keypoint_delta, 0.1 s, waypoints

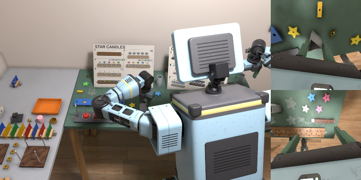R 668 911 1090, 0 100 -1, 97 0 24, 110. L 72 1092 1042, 0 100 1, 87 0 -50, 40. Base. Camera 1164, 1 68 73, 100 -1 0

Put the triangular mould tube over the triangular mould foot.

R500500499499499502499500503 L501500501472499513524499483 B499500500
